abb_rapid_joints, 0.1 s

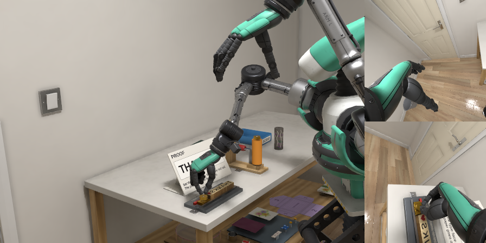R joints 115 42 -120 121 53 -56 80, 481 -73 57, 1 -1 -100, 97 24 1, 0, tips 15 38 123, 17 53 124, 6 44 73, -10 40 65, -21 39 59. L joints 145 66 -75 91 95 -115 26, 378 355 511, 1 0 -100, -100 0 -1, 96, tips 15 12 123, 21 -106 124, 4 -106 125, -13 -107 122, -28 -104 102. Torso joints 245. Base. Camera 479 1275 652, 4 -97 -25, -100 -3 -4
T_ROB_R: MoveAbsJ [115.2,42.0,-119.7,120.9,52.8,-56.1,80.1], vmax, fine, tool0;
T_ROB_R: g_MoveTo 0.0;
T_ROB_R: Set_thumb [15.2,37.9,122.9];
T_ROB_R: Set_index [16.5,53.3,124.2];
T_ROB_R: Set_middle [6.3,43.6,73.4];
T_ROB_R: Set_ring [-9.8,39.9,65.3];
T_ROB_R: Set_little [-21.4,38.9,58.9];
T_ROB_L: MoveAbsJ [144.9,66.3,-74.5,91.1,95.1,-114.8,26.4], vmax, fine, tool0;
T_ROB_L: g_MoveTo 96.0;
T_ROB_L: Set_thumb [15.1,12.0,123.1];
T_ROB_L: Set_index [21.1,-105.7,124.2];
T_ROB_L: Set_middle [4.0,-106.2,125.3];
T_ROB_L: Set_ring [-12.5,-106.9,121.5];
T_ROB_L: Set_little [-28.1,-104.4,102.2];
Set_torso [244.7];
Set_base [0.0,0.0,0.0];

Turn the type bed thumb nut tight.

T_ROB_R: MoveAbsJ [115.0,42.3,-119.7,121.0,52.5,-55.6,80.2], vmax, fine, tool0;
T_ROB_R: Set_thumb [15.2,34.9,123.9];
T_ROB_R: Set_index [15.5,58.3,125.2];
T_ROB_R: Set_middle [6.3,43.6,74.4];
T_ROB_R: Set_ring [-9.8,39.9,66.3];
T_ROB_R: Set_little [-21.4,38.9,59.9];
T_ROB_L: MoveAbsJ [144.9,66.2,-74.5,91.1,95.1,-114.8,26.4], vmax, fine, tool0;
